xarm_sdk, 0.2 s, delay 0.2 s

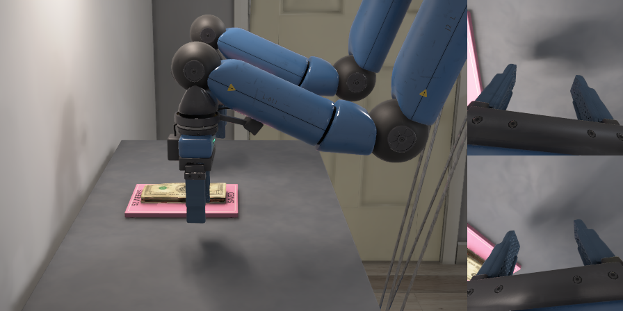R 503 -201 855, 0 0 -100, -47 -88 -1, 78. L 503 199 856, 0 0 -100, 4 100 0, 78. Base. Camera 439 1226 1260, 1 -95 -30, -100 -1 0
right.set_servo_cartesian([502.5, -201.0, 855.4, -179.7, -0.1, -27.9])
right.set_gripper_position(706)
left.set_servo_cartesian([502.5, 198.8, 855.7, 180.0, 0.1, 178.0])
left.set_gripper_position(706)
base.move(0.0, 0.0, 0.0)

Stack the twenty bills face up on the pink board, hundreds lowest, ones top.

finish()
